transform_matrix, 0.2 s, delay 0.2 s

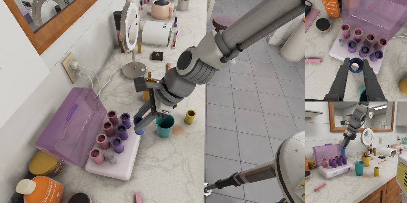R 452 401 1063, 25 48 -84, 89 -46 0, 27. Camera 223 501 1484, 51 -34 -79, -54 -84 1
matrix: 0.381 0.890 0.250 0.452 0.750 -0.455 0.480 0.401 0.541 0.005 -0.841 1.063; gripper: 0.027

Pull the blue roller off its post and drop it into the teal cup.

matrix: 0.531 0.773 0.348 0.458 0.650 -0.635 0.417 0.340 0.544 0.005 -0.839 1.055; gripper: 0.000
